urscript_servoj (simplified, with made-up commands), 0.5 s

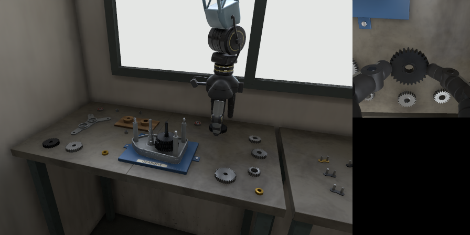R joints -21 71 -9 91 27 19 -41, 718 170 98, 2 1 -100, 83 56 2, 51, tips 0 -41 175, 30 95 176, 0 33 177, -30 95 176. Torso joints 836. Camera 147 -300 463, 57 70 -43, 78 -63 1
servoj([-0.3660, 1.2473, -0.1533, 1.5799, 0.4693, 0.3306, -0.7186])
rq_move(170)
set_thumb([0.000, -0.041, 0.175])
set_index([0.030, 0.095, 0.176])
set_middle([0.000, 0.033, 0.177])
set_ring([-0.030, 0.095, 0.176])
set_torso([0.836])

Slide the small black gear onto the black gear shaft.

servoj([-0.4649, 1.0605, -0.1271, 1.8567, 0.4847, 0.2420, -0.6603])
rq_move(195)
set_thumb([0.000, -0.021, 0.171])
set_middle([0.000, 0.004, 0.167])
set_ring([-0.030, 0.095, 0.177])
